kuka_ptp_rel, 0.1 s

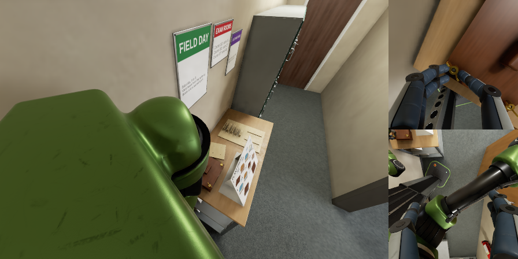R joints 23 82 133 -20 108 18, 236 -245 1627, 1 0 -100, 60 -80 1, 126, tips 0 -75 146, 12 74 147, -12 74 147. L joints 67 -15 98 34 -84 77, 237 470 880, -5 14 -99, 86 -49 -12, 15, tips 0 17 146, 12 -16 147, -12 -14 147. Torso joints 820. Base. Head 66 46. Camera 66 73 1827, 28 64 -72, 91 -41 0

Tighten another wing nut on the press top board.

L: PTP_REL {A1 -0.12, A2 0.43, A3 -0.36, A4 -1.50, A5 -2.66, A6 -5.38}
L: GRIP(13.8)
